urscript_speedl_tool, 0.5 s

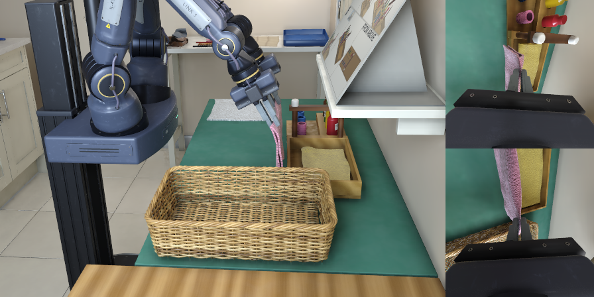R 110 425 1168, 47 88 -6, 88 -47 -10, 5. L 132 427 1348, 46 88 -5, 88 -47 -11, 5. Base. Camera 611, -1 39 92, 100 4 0

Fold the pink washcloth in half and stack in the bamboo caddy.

speedl(in_tool([0.000, 0.003, 0.002, -0.02, 0.01, 0.00]), a=5) # right
rq_move(239) # right
speedl(in_tool([-0.001, 0.003, 0.003, -0.02, 0.00, 0.00]), a=5) # left
rq_move(239) # left
set_base([0.000, 0.000, 0.000])
